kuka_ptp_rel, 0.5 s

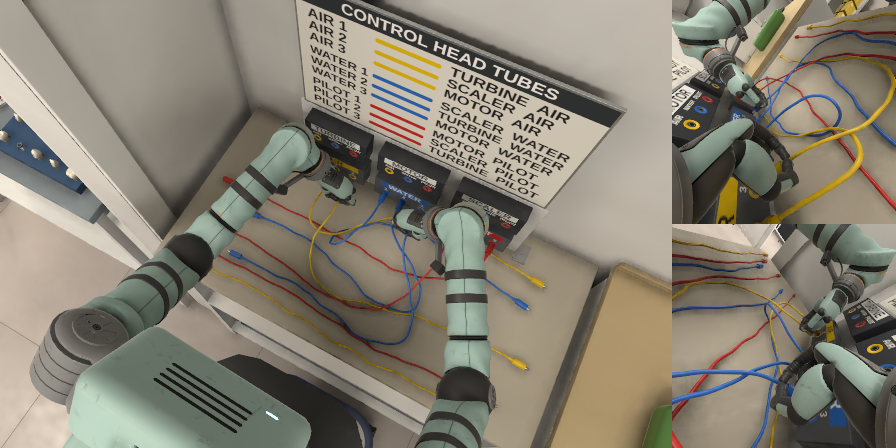R joints 47 13 -22 66 83 -91 -32, 544 -43 54, 10 -1 -99, 10 99 0, 0, tips 14 32 90, 16 44 92, 5 38 53. L joints 42 14 -9 68 86 -103 -37, 545 118 53, 9 1 -100, -9 100 0, 0, tips 15 -32 91, 16 -44 93, 6 -37 53. Torso joints 334. Base. Camera 99 -122 1130, 34 19 -92, 47 -88 -1

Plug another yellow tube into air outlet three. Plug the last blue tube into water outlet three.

R: PTP_REL {A1 0.66, A2 -0.24, A3 0.33, A4 -1.84, A5 -0.32, A6 0.78, A7 0.25}
L: PTP_REL {A1 3.47, A2 -0.40, A3 0.54, A4 -7.17, A5 0.73, A6 0.58, A7 -2.54}
